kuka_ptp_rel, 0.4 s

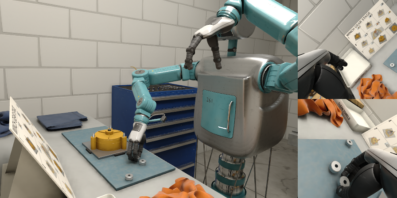R joints 88 30 -104 101 46 -47 53, 517 -47 829, 0 0 -100, 80 59 -1, 20, tips 15 28 124, 21 64 125, 4 64 125. L joints 113 48 -55 116 83 -111 62, 446 220 1212, 0 0 -100, -100 0 0, 96, tips 15 12 123, 21 -106 124, 4 -106 125. Torso joints 271. Base. Camera 903 709 1226, -49 -86 -18, -87 49 4

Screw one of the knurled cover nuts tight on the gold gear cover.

R: PTP_REL {A1 6.79, A2 1.90, A3 1.40, A4 3.70, A5 8.92, A6 -2.12, A7 -4.72}
R: GRIP(5.4)
R: SET_index({index_x -0.8, index_y -1.4, index_z -0.2})
R: SET_middle({middle_x -0.2, middle_y -1.8, middle_z -1.2})
L: PTP_REL {A1 -0.06, A2 0.03, A3 -0.01, A4 0.06, A5 -0.02, A6 0.04, A7 0.02}
